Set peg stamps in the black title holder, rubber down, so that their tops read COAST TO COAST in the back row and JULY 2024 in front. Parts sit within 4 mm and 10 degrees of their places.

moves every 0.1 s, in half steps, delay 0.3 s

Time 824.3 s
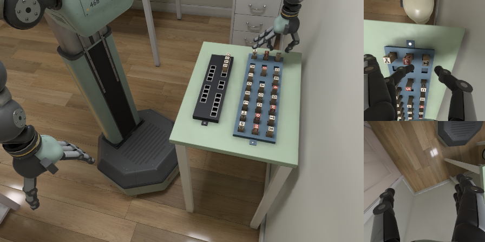C554 R419643318500600500561500579126t500425645i523574647m500574647r477574647e358537349 L589685470500600500596500472043t500531645i523401632m500471647r477401633e548580523

L498508501t500496500i500497497m500503500
L498518501t500493500m500507500
L499522502t500490500m500510500
L499520502t500488500m500511500
L499516502499500498500t500498500m500502500
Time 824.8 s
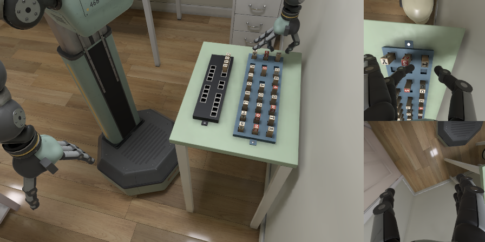C554 R419643318500600500561500579126t500425645i523574647m500574647r477574647e358537349 L590686470500600500596500472042t500531645i523401632m500471647r477401633e548581522

L499512502t500495499i500497498m500507498r500497498
L499506502t500498500i500496496m500502500r500496496
L498502501t500495500m500504500
Lt500496500m500503501
Lt500497499i500499500m500504499r500499500
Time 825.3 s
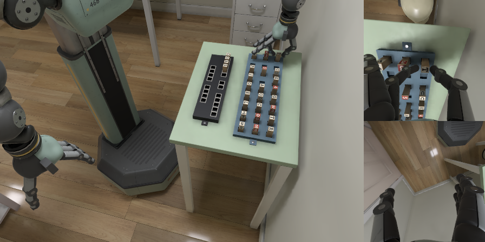C554 R419643318500600500561500579126t500425645i523574647m500574647r477574647e358537349 L590691471501600500596499472020t500520645i523400632m500483646r477400632e548583521

L499490502t500494498i500503503m500509497r500504503
L499478502t500492497i500506505m500512495r500506505
L498458501i500506505r500506505
L496442501t500492497i500506505m500512495r500506505
L485438498i500506505r500506505e496464507
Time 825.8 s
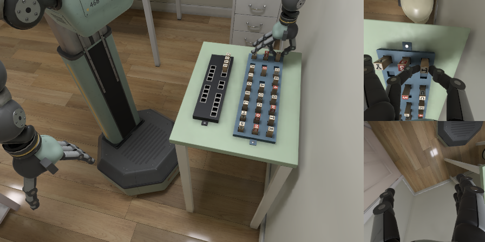C554 R419643318500600500561500579126t500425645i523574647m500574647r477574647e358537349 L590690471501600500596499472013t500517645i523399631m500485646r477400631e548583522

L473442493i500507505r500507505e496468507
L453462486i500507505r500507504
L433480480i500506504r500507504
L419492476i500505503r500507504
L412494473r500507504
